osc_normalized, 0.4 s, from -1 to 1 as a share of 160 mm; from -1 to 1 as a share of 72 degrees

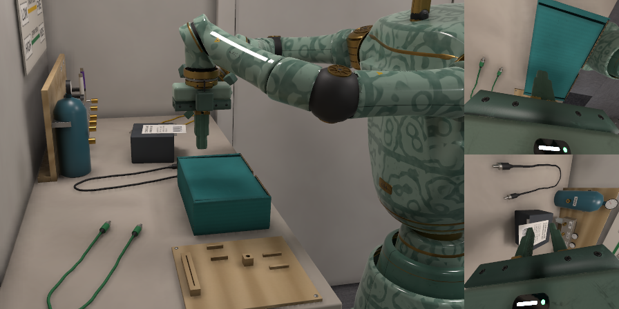R 608 -250 142, 74 4 -67, 64 25 72, 31. L 612 30 146, 0 1 -100, -100 1 0, 0. Base. Camera 786 1007 483, -22 -91 -34, -97 23 2

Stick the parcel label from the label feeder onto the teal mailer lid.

[-0.147, -0.241, -0.093, 0.127, -0.122, -0.210, 0.43, 0.000, 0.000, 0.000, 0.000, 0.000, 0.000, 1.00, 0.000, 0.000, 0.000]
